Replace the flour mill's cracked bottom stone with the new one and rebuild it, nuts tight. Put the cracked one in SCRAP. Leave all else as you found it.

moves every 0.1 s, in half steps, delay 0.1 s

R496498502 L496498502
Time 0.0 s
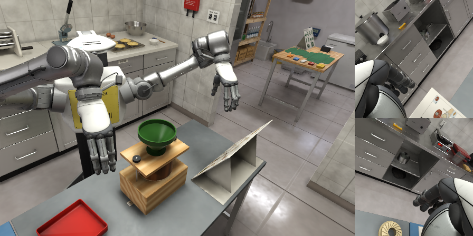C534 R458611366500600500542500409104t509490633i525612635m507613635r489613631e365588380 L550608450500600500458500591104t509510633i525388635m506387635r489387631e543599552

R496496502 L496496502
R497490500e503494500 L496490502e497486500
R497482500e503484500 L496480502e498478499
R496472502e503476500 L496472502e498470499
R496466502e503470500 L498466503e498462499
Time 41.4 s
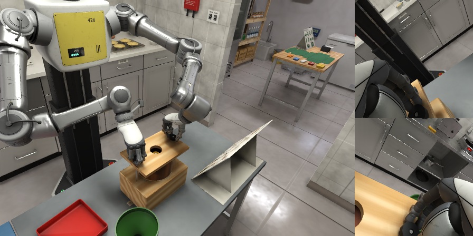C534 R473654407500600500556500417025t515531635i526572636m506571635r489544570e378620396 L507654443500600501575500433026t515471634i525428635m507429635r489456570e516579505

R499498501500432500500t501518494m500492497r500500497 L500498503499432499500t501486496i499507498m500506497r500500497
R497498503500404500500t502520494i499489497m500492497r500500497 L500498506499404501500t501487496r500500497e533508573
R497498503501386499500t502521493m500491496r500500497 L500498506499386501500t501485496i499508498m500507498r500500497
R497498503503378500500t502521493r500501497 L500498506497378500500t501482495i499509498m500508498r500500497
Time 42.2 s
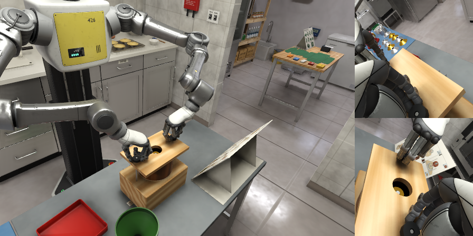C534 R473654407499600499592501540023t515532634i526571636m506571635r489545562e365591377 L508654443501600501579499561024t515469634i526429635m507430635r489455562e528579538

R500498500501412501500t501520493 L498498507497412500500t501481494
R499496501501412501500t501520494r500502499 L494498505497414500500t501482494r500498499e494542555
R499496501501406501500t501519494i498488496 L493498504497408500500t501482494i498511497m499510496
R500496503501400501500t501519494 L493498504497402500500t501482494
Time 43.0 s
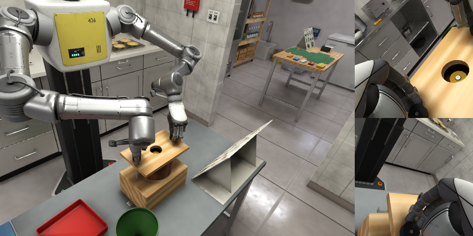C534 R473654407502600500473500596023t515532634i527571635m506571635r489547560e396584384 L507654444498600500450499586024t515469633i526428635m507429635r489453560e522601553

R497496503498402504500t501520494 L494496500502402496500t501482495
R497496503497450503500t501520494 L494496500503450497500t501482495
Rt501520494 Lt501481494
Rt501517495i498490498m500493498 Lt500484496i499509498m500507498
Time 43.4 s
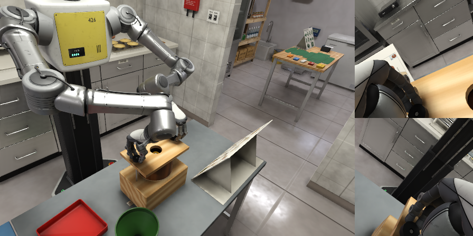C534 R474654407500600501426500567023t515532634i527571635m506571635r489547560e411582393 L507654444499600500412499547024t515469634i526429635m507430635r489453560e513615541

Rt501514496i498492498m500494498 Lt500487496i499508498
Rt501514496 Lt500485495i498509497m500508497
Rt501514496 Lt500487496m500507497
R496496501t501514496 Lt500485496m500508497
Rt501514496 Lt500482495i499511498m499509497
Rt501514496 Lt500481494i499511497
Rt501514496 Lt500481494
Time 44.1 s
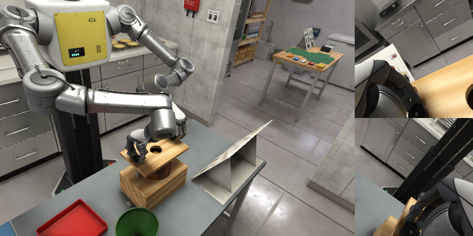C534 R474654407500600500426500567024t515531634i526572636m506571635r489547560e411582393 L507654444500600500412500547024t515469634i526428635m507429635r489453560e513615540

Rt501515496 Lt500482495
Rt501511497i499494498m500496498 Lt500486496i498508498m500507497
Rt500504499i500498499m500498499 Lt500495499i499503499m500502499
R496496501500502500500t500499500i500501500m500501500 L496496501500502500500t500501500i500499500m500499500
R496496501500506500500 L496496501500506500500e508490503
R494498500500516500500i500501500m500501500e497496497 L496498501500516500500t500501500
R494498500500544500500t500499500i500501500m500501500 L499498501500544500500t500501500i500499500m500499500
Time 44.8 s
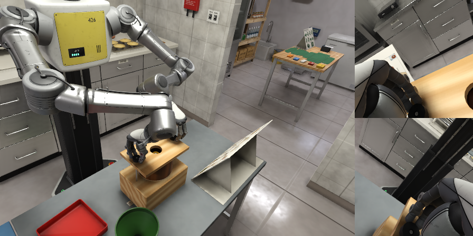C534 R473654407500600500427500569027t515529634i526573636m506572635r489547560e411582393 L507654444500600500413500549027t515470634i526426635m506427635r489453560e514614540

R494498500500572500500t500498500i500503500m500503500 L499498501500572500500t500502500i500498500m500498500
R494498500501596499500t500497500i500503500m500503500e428510458 L499498501500596500500m500498500e541434566
R494498500500612497500t500498500 L499498501499612501500
R494498500501618499500r500498503 L500496503499618501500t500501500m500499500r500501502
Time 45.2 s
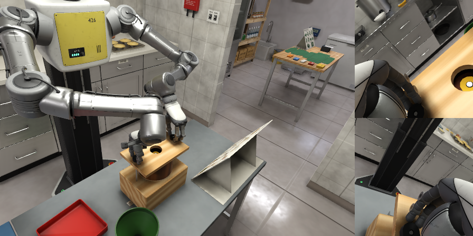C534 R473654407499600499466501594032t515527634i526576636m506575635r489547560e402582387 L507654444500600501445499583031t515472634i526425635m506426635r489453560e520605550

R494498500503616497500r500497507e392502456 L500496503497614503500t500501500r500502505
R494498500502604496500r500497507 L503494503497604503500t500501500r500501505
R496498501502594496500i499499500r500499506 L504494502498592504500t500501500r500501505
R494498503502588496500r500500504 L506496500500586503500r500501504
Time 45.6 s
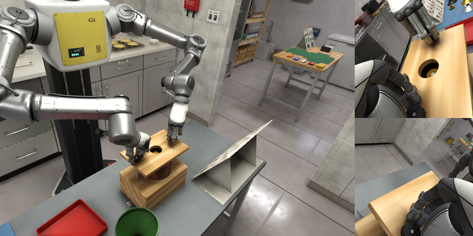C534 R473654406499600499545502589034t515526634i526576636m506576635r489544566e380582377 L507654444501600501523499597032t515473634i526424635m506424636r489455565e528584553

R496498504500588497500r500500503e439516491 L504496499501586501500e499484438
R497498506500590497500 L497494497500590503500r500501502
R497500508502596496500e453584517 L494494500500598503500
R498498507499606496500 L496496498501608501500r500500502
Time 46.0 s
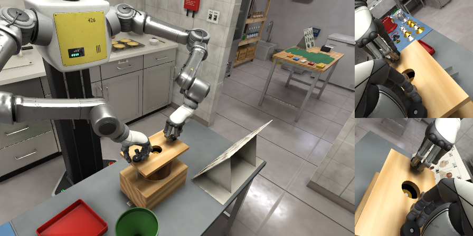C534 R472654406498600499590502544034t515526634i525576636m506576635r489544571e368584375 L508654444501600500576499565033t515473634i526424636m506424636r489456569e529577542

R498500504499614496500 L496498498503614500500m501500500r500500502
R500498503497618497500 L496496498503618500500e460506373
R500500503499620499500 L497498500503620500500
R501498504497620500500 L497496500504620499500t500501501
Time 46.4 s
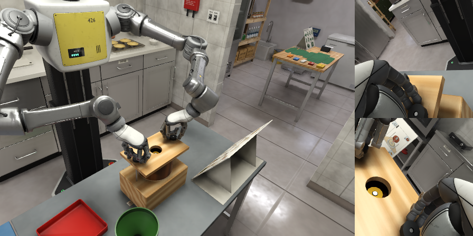C534 R472654407499600501594501467034t515526634i525576636m506576635r489544571e365606383 L508654444500600498600500490033t515473634i526424635m507424636r489456571e523580521

R500498506496598501500 L497498503504598499500e457494414
R498496507494554500500 L497496503504554499500
hold
hold
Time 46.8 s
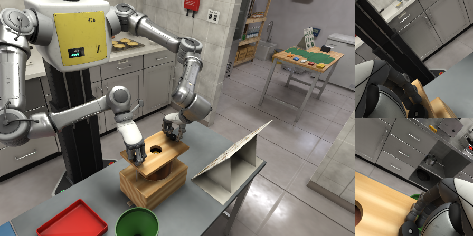C534 R473653407501600501554501416034t515526634i525576636m506576635r489544571e377619394 L508654443499600500572500431034t514475635i526424636m507424636r489456571e517579506

R500498503499500501500
Rt501503500i500496500m500497500 Lt501495500i500504500m500504500
Rt501505500i500494500m500495500 Lt501493500i500505500m500506500
R499498501500498500500i500494500 L499498501499498499500i500505500
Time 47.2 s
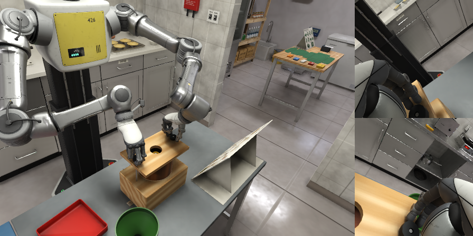C534 R473653407500600500553500415032t515527634i525575636m506575635r489544571e378619395 L507653443500600500572501430032t515473635i526425636m507425636r489456571e516579505

Rt501504500i500500499m500495500 Lt500499500i500506500m500501500
R497500503500496500500t500503499i500496499m500499499 L498498504500496500500t501495498i499503499m499503498
R497500503500494500500t501511497i499492498m500495498r500500498 L500500503500494500500t501486496i498506498m499507497r500500498
R499498501500480500500t501514496i499489498m500493497r500500497 L499500501500480500500t502482495i498506498m499508497r500500497
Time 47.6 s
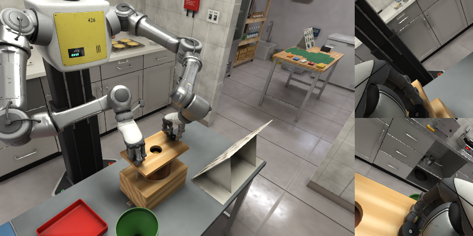C534 R473653407500600500554500416027t515530634i526573636m506572636r489544571e378619394 L507653443500600500573500432026t515471635i526429636m507428636r489456571e516579505

R499498501500456500500t501513497r500500497e468470469 L499498501500456500500t501483496i499507498r500500497
R499498501500428500500t501514496r500500497 L498498504500430500500t501485496r500500497
R497498503501402501500t501515496r500500497 L498498504497402500500t501485496m500507498r500500497
R496498501503384500500t501517495i498490497m500493498r500500497e441416440 L498498504497384500500t501483495i499508498m500508497r500500497e540504600
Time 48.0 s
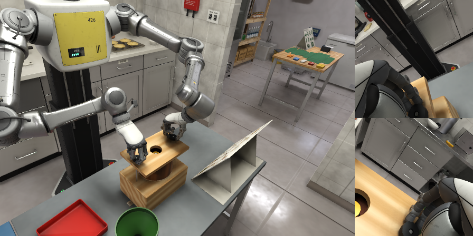C534 R473654407499600499577500436024t515531634i526571636m506571635r489544567e372613389 L508654443500600501590500456024t515469634i526429635m506429635r489456567e519580511

R496498501503378500500t501519494i498489496m500492497r500501497 L500498506499378501500t501480494i498509497m500509497r500499497
R496498501503382497500t501519494i498488497r500501497 L500498506499382501500t501478493i498510497r500499497e531490608
R496498501503396497500t501519494i498488497m500491497r500501497 L498498504496394501500t501478493r500499497
R496498501503406500500t501519494 L500498506497404500500t501479493m500510496r500499497
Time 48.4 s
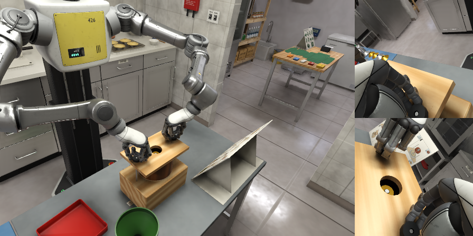C534 R473654407499600499599501515024t516532634i526572635m506571635r489545563e364593377 L508654444501600502592499538023t515469634i526429635m506429635r489455563e527579533

R497498500503410500500t501518494r500501498 L500498506497410500500t501479493i498511497
R497498500501412501500t501518494 L497498506497412500500t501480493r500499499e503510558
R497498503501412501500t501518494r499501499 L494498505497412500500t501480494
R497498503503406503500t501518494i498487496 L493498504497408500500t500480494
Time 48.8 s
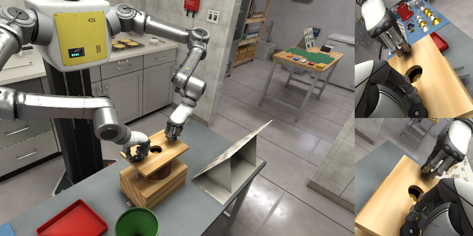C534 R473654406501600499569500573024t516532633i526572636m506572635r489546561e374579375 L508654444500600502548498587023t516468634i526428635m506429635r489454560e529577548

R497498503501400501500t501518494 L494498503496402498500t500480494
R497498503500394503500t501518494 L493498501497394497500t500480494
R497498503499386501500t501519495 L493498501500384497500t500480494
R497498503499380501500t501519494e620496563 L494498500500378497500t500480494
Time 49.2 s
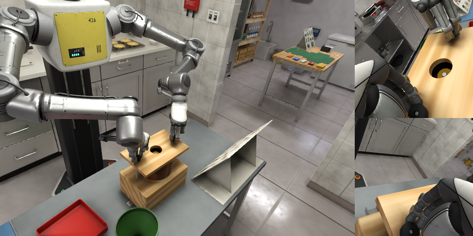C534 R473654407501600500504500600024t515531634i525571635m506571635r488546560e391582381 L507654444499600501480499598023t515468634i526429635m506429635r489454560e525594555

R497498503497378503500t501520494i499489497 L494496500500376497500t500480494
R496498501497404503500t501521493m500493497 L494496500500402497500t500480494
R496498501497450503500t501521493 L494496500502450496500t500479493m500510497
Rt501521493 Lt500479493
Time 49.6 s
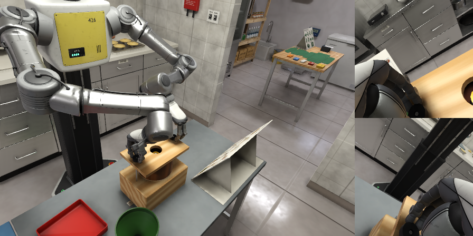C534 R473654407501600501430499572024t515531634i526570635m506570635r488546560e410581392 L507654444498600499415499552023t515469634i526429635m507429635r489454560e515612542

Rt501521493 L496496501t500479493
Rt501521493 Lt499486496i499508498m500507498
R496498501500500500500t501521494 Lt499486496
Rt501521494 Lt499486496
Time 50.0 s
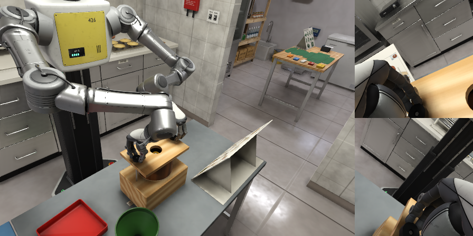C534 R473653407500600501426499567024t515530634i526570635m506570634r488546560e412581393 L507653444500600500412500547024t515469634i526429635m507429636r489454560e514613540

Rt501521494 Lt499486496m500507497
Rt501521493 Lt498486496
Rt500513497i499494499m500496499 Lt499491498i499505499m500504499
R496498501499502499500t500502500i500499500m500499500 Lt500498500i500501500m500501500
R496498501497506500500t500499500i500501500m500501500 L496498501500504500500t500501500i500499500m500499500
R497498500497512500500 L496498501500510500500
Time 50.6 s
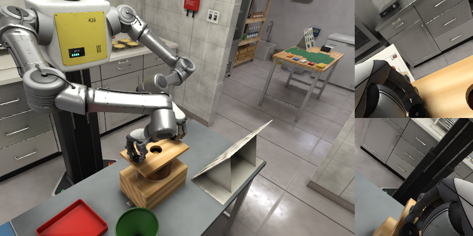C534 R473653407500600501426499567026t515529634i526571636m506570635r488546560e412581393 L507653444500600500412500547026t515470635i526428636m507428636r489454560e514613540

R497498500499524499500t500500499i500501500m500501500 L499498501500524500500t500501500i500499500m500499500
R496498498499552499500i500501500m500501500 L499498501500552500500
R496498498499580499500t500498500i500503500m500503500e446508466 L499498501500580500500t499504500i500496500m500496500e535448560
R494500500501602499500 L497498503499602501500i500497500
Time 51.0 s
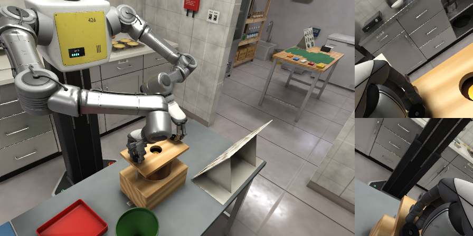C534 R473653407500600499447500585028t515528634i526572636m506572635r488546560e408582391 L507654444500600501428500569029t515471635i527426636m507426636r489454560e516610544

R494498500501614499500e402506449 L497498503499614501500r500501502
R494498500501618499500i500501500r500499503 L500496503499616501500i499501500r500502505
R496496498500614497500m500501500r501498506 L501496501498612504500m500501500r500503507
R496498498502602496500i500501500r501497507e409492468 L503496500498600504500r500501506
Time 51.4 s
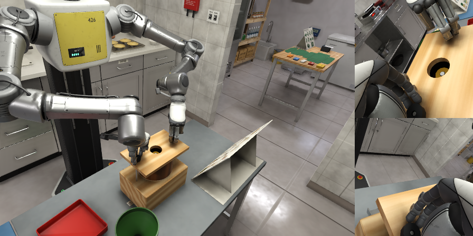C534 R473654407498600499524502597033t515526634i526575635m506574635r488545562e389582380 L507654444502600502501498600035t514474634i526424636m507423636r489456564e525593554

R496498501502590496500m501501500r500499506 L506494500497588503500r500500505
R496500501502588496500r500500504 L506494500500586503500r500500504
R496498504500590497500e438528495 L503494500501588501500e496496435
R496498507500590497500 L496494498501592501500
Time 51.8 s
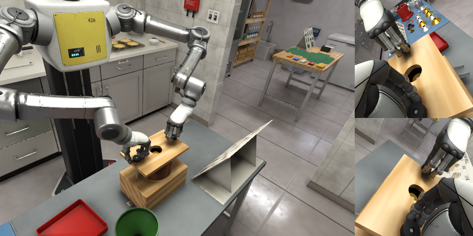C534 R473654406498600499580502560034t515526634i526576636m507576635r489544569e373580375 L508654444501600500562499578034t514475634i526424636m507424636r489457571e530574547

R498498507499598496500 L494496500501600501500
R498498507499608496500 L494496500503608503500
R498498504499616496500 L496498498503616503500
R500498503497620497500 L496496498503620500500e458500374
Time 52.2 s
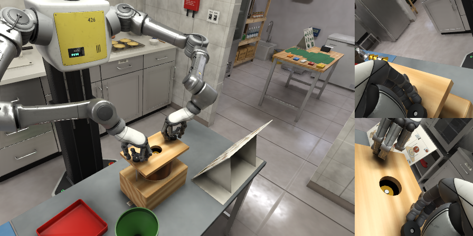C534 R472653407498600501600502492034t515526634i526576636m507576635r489544570e364595378 L508654444500600499599500516034t514475634i525425636m507424636r489457571e526579531

R501498504496620498500 L496498501504620499500
R503498506496618498500 L497496500503618497500
R501496507496586498500r500500501 L496496501504586499500
R498496507496540501500 L497496503504540499500
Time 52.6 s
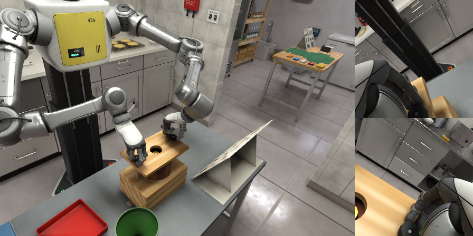C534 R473654407501600502560501420034t515526634i526576636m507576635r489544570e374615390 L508654443499600498578500437034t514475634i525425636m507424636r489457571e518580509

R498496504
hold
hold
hold
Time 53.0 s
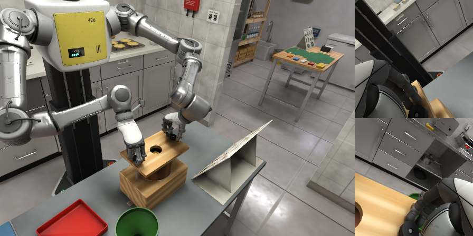C534 R473653407500600500553500415034t515526634i526576636m507576635r489544571e378618394 L508653444500600500572500430034t514475634i525425636m507424636r489457571e516580505

Rr500500501
R501500501
hold
hold
hold
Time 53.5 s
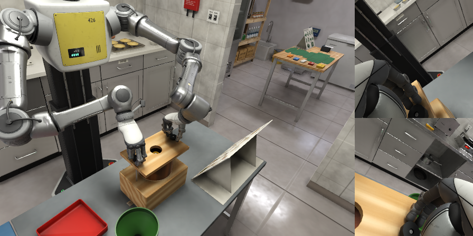C534 R473654407500600500553500415034t515526634i526576636m507576635r489544572e379618394 L508653443500600500572500430034t514475634i525425636m507424636r489457571e516580505

Rt500502500i500497500m500498500 Lt501497500i500504500m500504500
Rt501504500i500495500m500496500 Lt501494500i500506500m500506500
R499498501500498500500i500495500m500496500 L499498501500498500500i500506500m500506500
R499498501500496500500t501504501i500499500m500496501 L499498501500496500500t500498500i500502500m500506500
R499498501500494500500m500501500 L499498501499494499500t501492498i499505498m500504498r500500499
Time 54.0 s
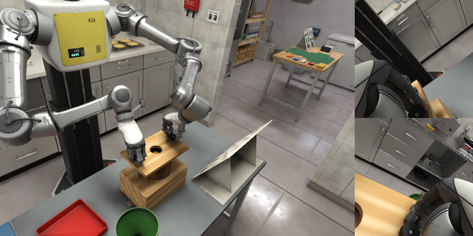C534 R473654407500600500554500416028t515529634i526573636m507573635r489544572e379618394 L508653443500600500572501431027t515471635i526428636m507428636r489457571e516580505

R497498503500488500500t500506499i499495499m500497499r500500499 L499498501499488499500t501484495i499509497m500508496r500500497e500498500
R499498501500466500500t501513496i499490498m499494497r500500497 L500498503500466500500t502478493i498512496m499511495
R499500501500440500500t501513495m499492497 L500498503500440500500t501482494i499510497m499509496r500500497
R499498501501412499500t501514496r500500497e439444447 L498498504499412501500t502481494i498511497m499510496r500500497e531502565
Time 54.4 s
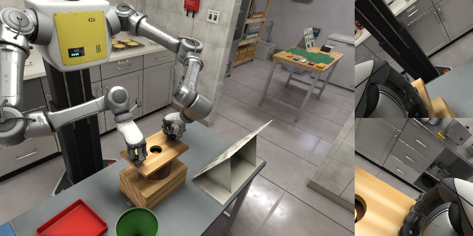C534 R473654407499600500568500426024t515530634i526571636m507571635r489544570e376616392 L508654443500600501583500445024t515469634i526429636m507429636r489457569e517579507

R497498503501390499500t501516495i498491497r500500497 L498496504497390500500t502480494i498512497r500500497
R496498501501378499500t501518495i498490497m500493498r500500497 L500496506499380501500t502479494m500510496r500500497
R496498501503378500500t501519494m500492497r500500497 L500496506499378501500t502479494r500499497e534496611
R497498500504390499500t501518494r500501497 L500498506497388503500t501479494r500499497
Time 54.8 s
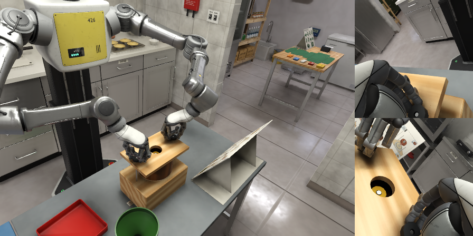C534 R473654407499600499600501497023t515531634i526571635m506571635r489544566e365601381 L508654444501600501598499520024t515470634i526429636m506430635r489457565e525580525

R499498499504404499500t501518494r500501497 L500498506496400501500t501479493r500499497
R499498499503410500500t501518494r500501497 L500498506497408500500t501480493r500499498e512480568
R499496499501412501500t500518495r500501497 L500498506497410500500t501480494
R499496499501412501500t500517495i498489497 L497498506497412500500t501480494r500498499e498528557
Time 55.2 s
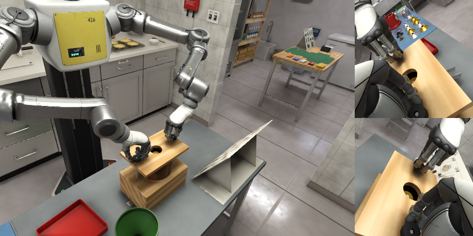C534 R473654407500600499578501562023t516532633i526571635m506571634r489545562e370580375 L508653444500600502560498580024t515469634i526429636m506429635r489455561e529576543

R500496500501408501500t500517495r500501499 L494498505497410500500t501481494i498513496
R499496501501402501500t500517495 L494498505497404500500t501481494
R499496501501396501500t500517495 L494498503499398499500t501481494
R500498503500388500500t500517495 L494498503499388499500t501481494
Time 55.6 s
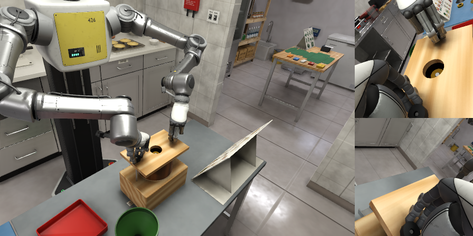C534 R473654406501600500522500598023t516532633i526571636m506571634r489546560e384580378 L507653444499600501498499600024t515469634i526429636m506429635r489453560e527586554

R500496503499380501500t500517495e621496561 L494498503497380497500t501481494
R500496503497378503500t499517495 L496498501500376497500t501481494
R500496503498388504500t499518495 L496496501500386497500t501481494
R500496503498430504500t499518495 L493496501500430497500t501480494e469540435
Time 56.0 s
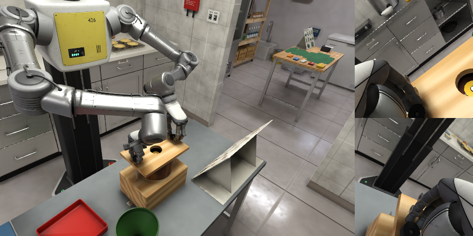C534 R473654407501600501441500581023t515532633i526571636m506571634r489546560e405581388 L507653444498600500423499564024t515469634i526429636m507430635r489453560e519607547

Rt499518495 L493496501502474496500t501480494
R497496503497494500500t499517494 L496496501t500480494
Rt499517494 Lt500481494
Rt499517494 Lt500480494
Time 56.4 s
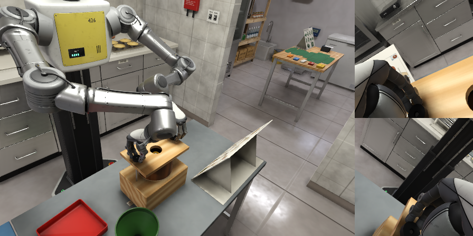C534 R474653407500600500426500567023t516532634i526571636m506571634r489546560e412581393 L507653444500600500412500547024t515469634i526429636m506429635r489453560e515613540

Rt499512497i499492498m501494499 Lt500486496i499509497m500507497
R497496503500502500500t500504499i500498499m500498499 Lt500496499i500503499m500502499
R497496503500504500500t500499500i500501500m499500500 L497496503500502500500t500501500i500499500m500499500
R499498501500508500500m499501500 L497496503500508500500
R499498501500518500500i499501500m500501500 L497498503500520500500t500501500i499500500
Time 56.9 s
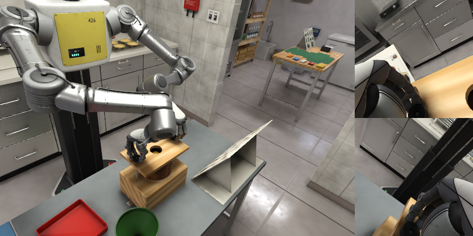C534 R474653407500600500427500568026t515530634i526572636m506572635r489546560e412581393 L507653444500600500412500548026t515470634i526428636m506428636r489453560e515612540

R496498501500546500500t500499500m500501500e481502485 L497498503500546500500t500501500i499500500m500499500
R496498501499574499500t500497500i500502500m500503500 L499498501500574500500t499503500i500497500m500497500
R494498500499598499500i500502500e426504454 L499498501501600501500m500496500
R494498500501614499500m500501500 L497498503500614503500i500497500m500498500
